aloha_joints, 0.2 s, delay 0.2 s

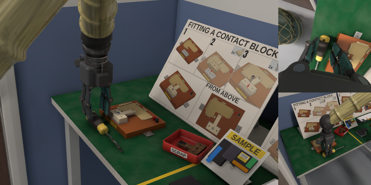R joints 144 20 33 110 -42 -52 -24, 686 -93 53, 2 5 -100, 94 -34 0, 44. Torso joints 408. Base. Camera 48 -749 529, 72 56 -42, 63 -78 4
[2.516, 0.357, 0.575, 1.916, -0.725, -0.912, -0.423, 0.39, 0.408, 0.000, 0.000, 0.000]

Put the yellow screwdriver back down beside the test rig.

[2.645, 0.415, 0.604, 1.977, -0.680, -1.009, -0.419, 0.39, 0.408, 0.000, 0.000, 0.000]
